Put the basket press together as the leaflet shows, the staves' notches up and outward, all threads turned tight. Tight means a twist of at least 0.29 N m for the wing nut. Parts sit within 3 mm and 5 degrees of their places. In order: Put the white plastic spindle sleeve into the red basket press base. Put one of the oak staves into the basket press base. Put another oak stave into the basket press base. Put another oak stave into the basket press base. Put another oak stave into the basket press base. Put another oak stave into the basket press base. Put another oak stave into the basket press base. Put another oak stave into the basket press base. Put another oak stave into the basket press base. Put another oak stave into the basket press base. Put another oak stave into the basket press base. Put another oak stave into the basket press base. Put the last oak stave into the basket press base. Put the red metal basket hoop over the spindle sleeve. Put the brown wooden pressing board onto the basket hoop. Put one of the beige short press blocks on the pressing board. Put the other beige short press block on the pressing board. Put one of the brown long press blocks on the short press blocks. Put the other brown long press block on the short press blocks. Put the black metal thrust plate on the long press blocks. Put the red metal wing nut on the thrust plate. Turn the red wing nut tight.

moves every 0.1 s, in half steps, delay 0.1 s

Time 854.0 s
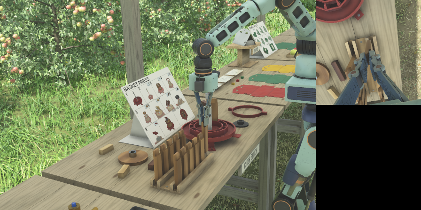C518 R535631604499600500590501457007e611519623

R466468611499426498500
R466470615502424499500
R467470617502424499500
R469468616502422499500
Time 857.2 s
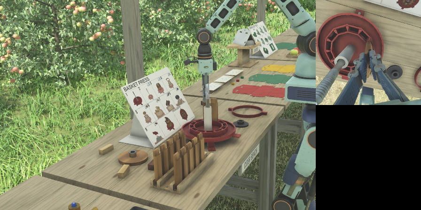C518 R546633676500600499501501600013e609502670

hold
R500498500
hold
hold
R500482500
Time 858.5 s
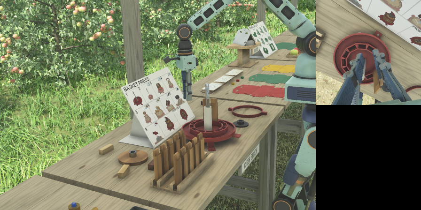C518 R523625662502600498466502594024e599510668

R478502372501460502503
R484502369499460503500
R485502371499460503500
R487500375501462502500
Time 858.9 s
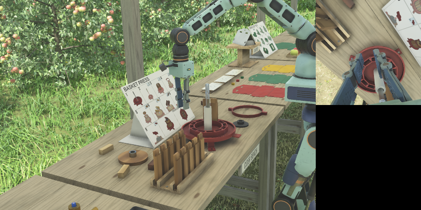C518 R518626634501600500438501579027e594517658

R484502374501462502500
R484504378498462501500
R486510391498466501500
R491520428498478501500
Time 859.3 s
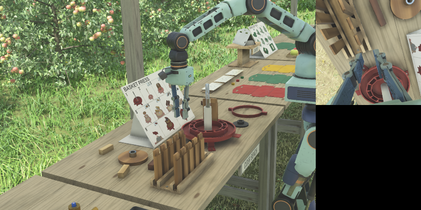C518 R514626607501600500418500557027e590528646

R496526466498490501500
R497518490
hold
R500500500
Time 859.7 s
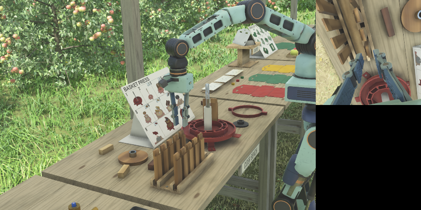C518 R513630600500600500414500551027e587535640

R501500502500500500500
R501504502
R501520502500498500500
R501536502
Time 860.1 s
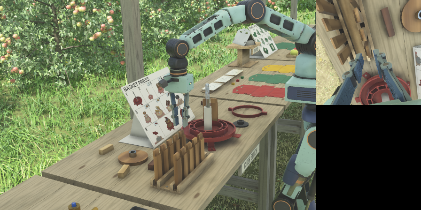C518 R513631600500600500414500551027e587535640

R500544500
R500540500
R500524500
hold
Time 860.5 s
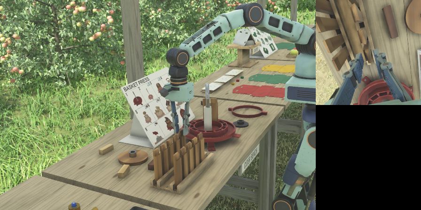C518 R513640600500600500414500550027e586539640

hold
R500498500500500500473
hold
hold
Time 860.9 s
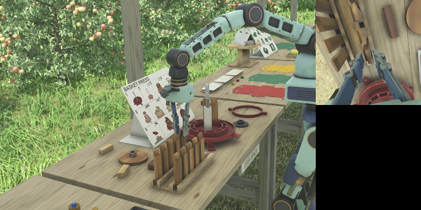C518 R513640600500600500414500551021e586539640

hold
hold
hold
hold
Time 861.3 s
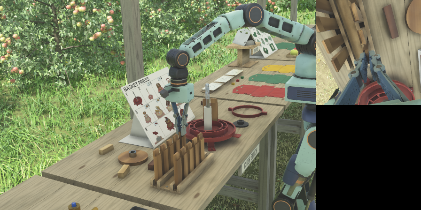C518 R513640600500600500414500550007e586539640

hold
R500480500
R501460502500504500500
R504450516500522500500
R507454532500544500500e522456509
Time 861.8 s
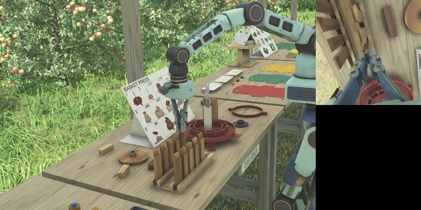C518 R513636600500600500414500551007e586537640

R512466550500568500500e526450512
R514476564500588500500e526450516
R515480571499598498500e526454516
R516482572499600498500
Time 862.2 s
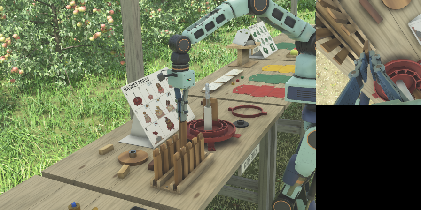C518 R516628610499600500448500586007e592526643

R517482570501598497500
R517482570502598499500
R517482570502598499500
R516482568500598500500
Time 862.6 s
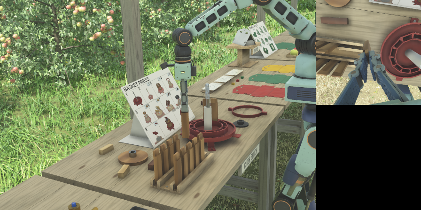C518 R519624626500600500522500598007e598517646

R516484568499598498500
R520488571501600497500
R522492570502598499500
R524494566500596500500
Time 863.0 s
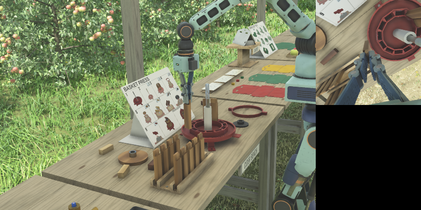C518 R523620642500600499583500555007e602512648

R527494567500598500500
R530498568502598499500e517488494
R530500568502600499500e516492492
R529502566500598500500e512494496
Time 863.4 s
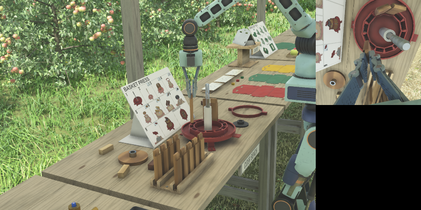C518 R530619657500600500599500483007e607508648

R530502568500596500500e508494498
R527506563499590498500e503498496
R519518542501564497500
R509528522502532499500
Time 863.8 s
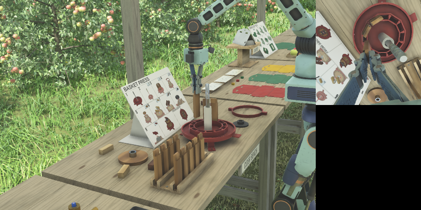C518 R536620671499600499562500422007e609506648

R504520507503512501500
R501506502
R500500500500500500500
R500500500
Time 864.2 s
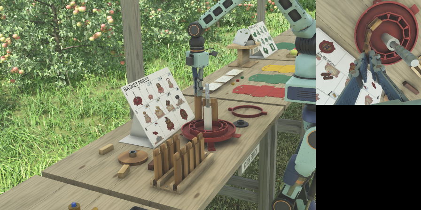C518 R537624674500600500549501413007e607508647

hold
R502506499
R502514499500502500500
R501518502
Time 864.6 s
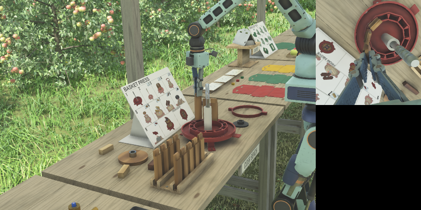C518 R537625674500600500550500413007e607508647

R501518502
R500520500
R500524500
R500524500
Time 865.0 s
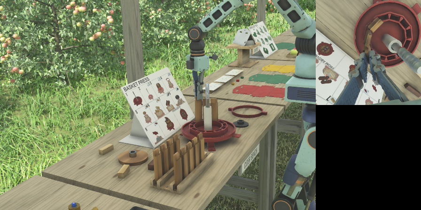C518 R538629674500600500549500413007e605510647

R500518500
R500508500
hold
hold
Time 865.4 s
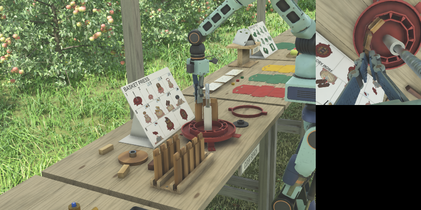C518 R538632674500600500549500413007e604511647

R500504500500500500517
hold
hold
hold
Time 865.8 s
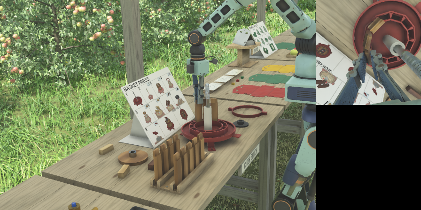C518 R538633674500600500549500413019e604511647

hold
hold
hold
R500482500
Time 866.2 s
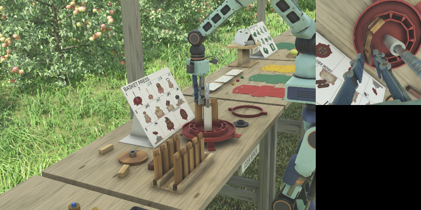C518 R538633674500600500549500413024e604511647

R496464497
R478460487500496500500
R454470471499490498500
R435486441499484498500
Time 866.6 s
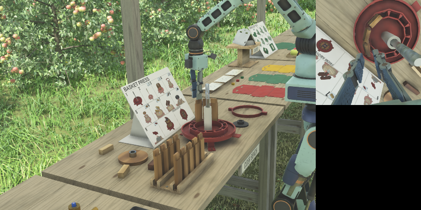C518 R534626672500600500551500414024e605510647

R428498415500480500500
R450502391500478500500
R481502377500478500500
R506500374499478503500
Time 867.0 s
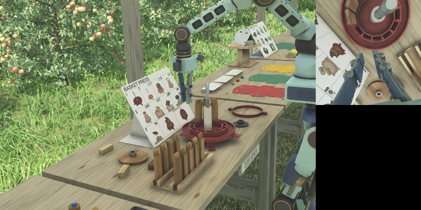C518 R522625652501600500563499423024e600517641

R517500373499478503503
R520500374498480501500
R521502371500480500500
R522502375500480500500
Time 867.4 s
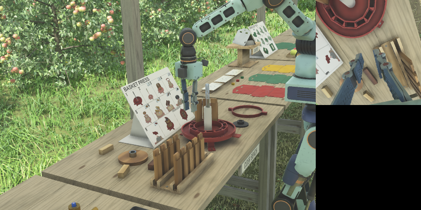C518 R525625624500600500575500434027e605519631

R521502373498480501500
R519504381498482501500
R518508393498482501500e508532458
R512520427498488501500
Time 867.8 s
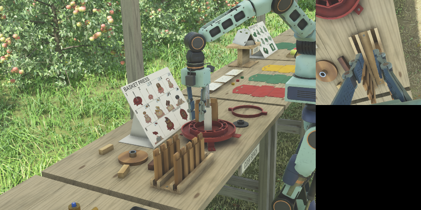C518 R529626597500600500584500446027e608523622

R505526466
R500518491497498499500
hold
R498500501500500500500
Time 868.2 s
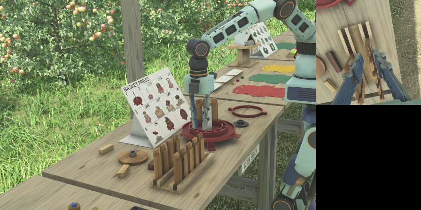C518 R531630590500600500586500449027e608528617

hold
hold
R499520503
R500538504502500499500
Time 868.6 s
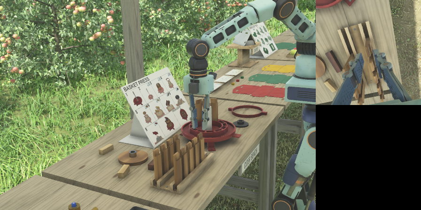C518 R530630590500600500586500449027e608528617

R499546503
R500542500
R500524500
R500508500
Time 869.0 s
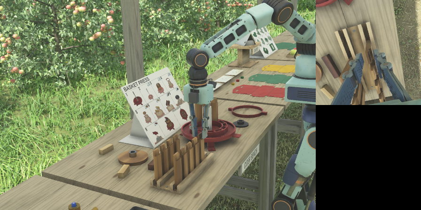C518 R530640590501600501586500449027e606533616

hold
R500500500500500500473
hold
hold
hold
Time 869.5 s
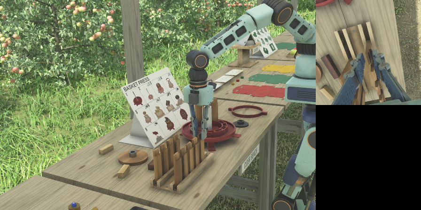C518 R530640590500600501586500449016e606533616

hold
hold
hold
hold
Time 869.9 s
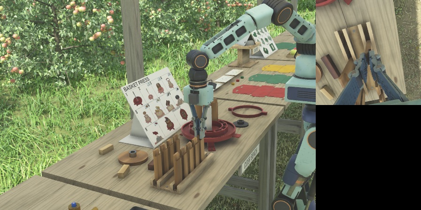C518 R530640590500600501586500449007e606533616

R500480500
R502458504500498500500
R502450517500480500500
R500452536500458500500
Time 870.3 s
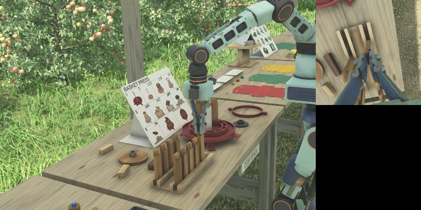C518 R531634591500600501587500452007e607531616

R501464560500432500500
R500474576500414500500
R501480582499406498500
R501482582501404497500
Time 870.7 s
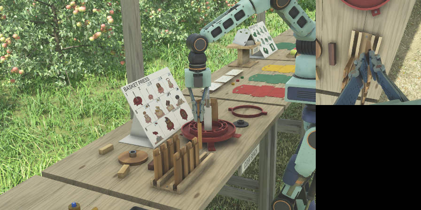C518 R531627605500600500600500504007e608520626

R501480582502404499500
R500480580500404500500
R500482580500404500500
R500484580502404499500
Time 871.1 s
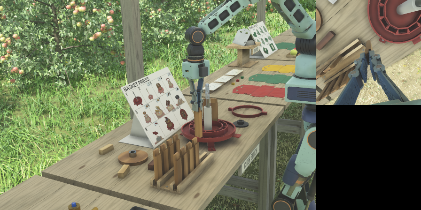C518 R531623623500600500571500570007e607512640

R502486580502406499500e499478552
R501488582502404499500e500480554
R500492580500406500500e499486556
R498496581499406498500e497490557
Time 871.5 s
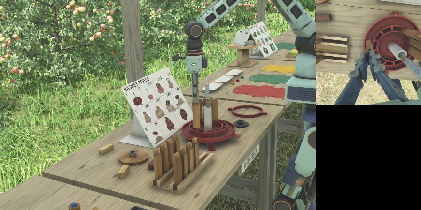C518 R531620640500600500507500600007e607506652

R498498581502406499500
R498500581502406499500
R499502579500408500500
R499506574500416500500
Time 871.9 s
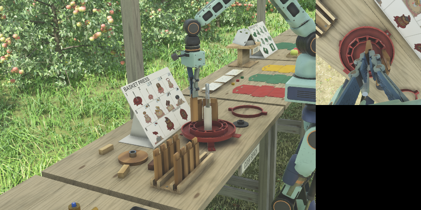C518 R531620658500600500439500580007e606505665

R499518552500442500500
R499528525500468500500
R499520507503486501500
R501506502
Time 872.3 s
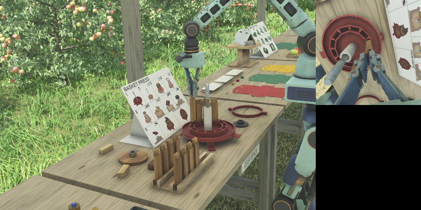C518 R531624668500600500414501551007e605505674

R500498500500500500500
hold
hold
R499508498497500499500
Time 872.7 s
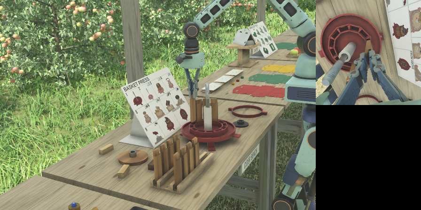C518 R531624668500600500414500551007e604506673

R499514498
R497518499
R499518498
R502522499
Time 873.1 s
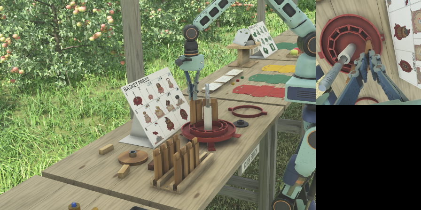C518 R531627668501600499414501551007e603507674

R500524500
R500522500
R500518500
R500512500
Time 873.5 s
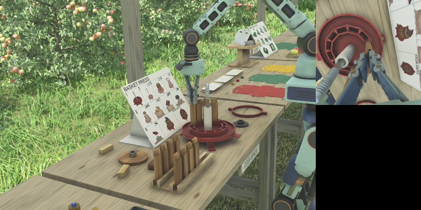C518 R531632668501600499414501551007e601509674

R500504500
hold
hold
R500504500499500498517
hold
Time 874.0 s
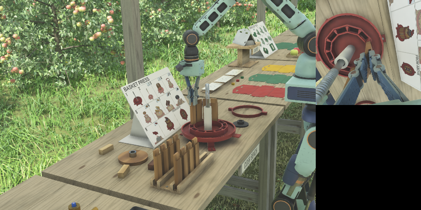C518 R531632668501600499414501551007e600509674

R500502500
hold
hold
hold
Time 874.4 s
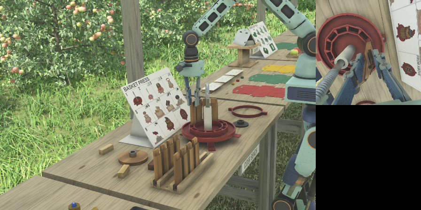C518 R531633668501600498414502551024e600510674

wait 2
R500480500
R498464496
R492462470
R483472439
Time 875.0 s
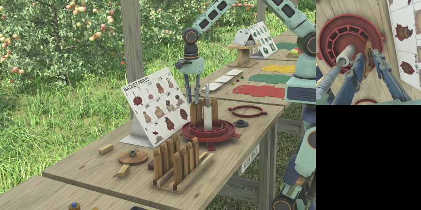C518 R531629668501600498414502551024e602508674

R473484406501500502500
R467496385501500502503
R463502373
R462504376
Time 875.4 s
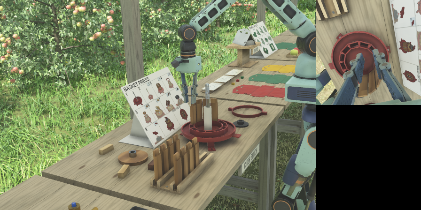C518 R525625649501600499414501551025e599511666

R462502376
R463502373
R464502375501500502500
R463502377
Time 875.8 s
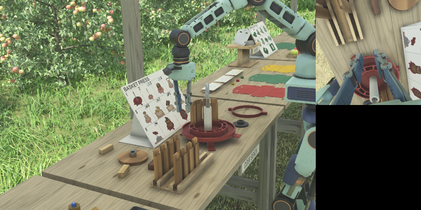C518 R517625621501600499414501551027e592522652

R466504387
R467506398
R476514425
R486526458
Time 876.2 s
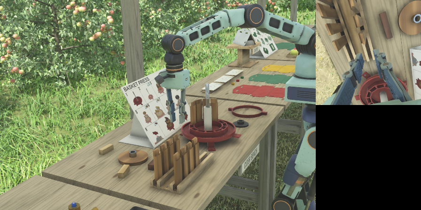C518 R509626596501600500414501551027e585543637

R491520482
R496508496
hold
R498498501
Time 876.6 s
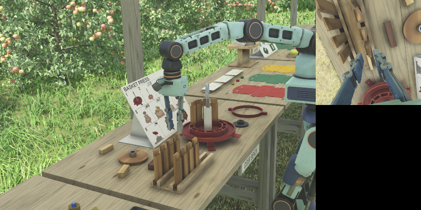C518 R508630590501600500414500551027e584553633

hold
hold
R500512500
R497530499
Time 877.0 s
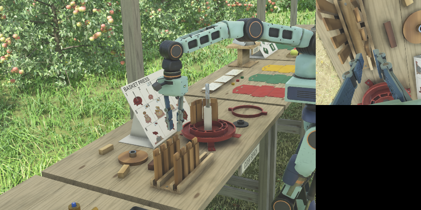C518 R507630590500600500414500551027e584552633

R497544499
R497546499
R500532500
R500514500
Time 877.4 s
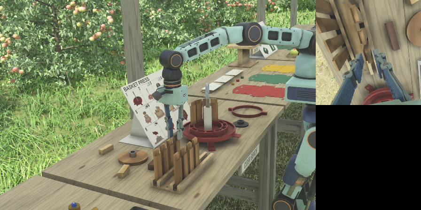C518 R507640590501600500414501551027e583556632

hold
hold
R500498500500500500473
hold
hold
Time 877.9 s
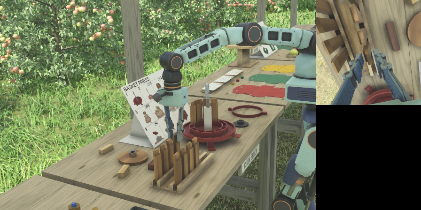C518 R507640590500600500414500551025e583556633

hold
hold
hold
hold
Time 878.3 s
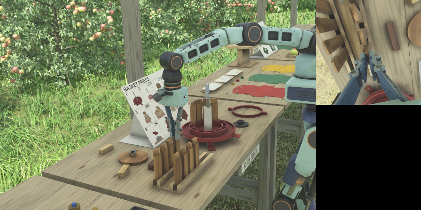C518 R507640590500600500414500551007e583556632

hold
R500482500
R499464503500502500500
R504454513500514500500
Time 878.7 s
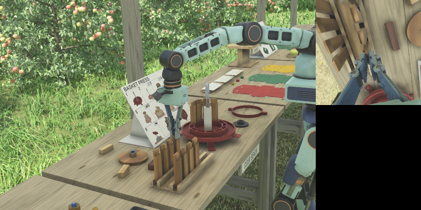C518 R507638590500600500414500551007e583556633

R510456529500530500500
R516464555500556500500
R522478576499580498500e527408531
R526486583499590498500
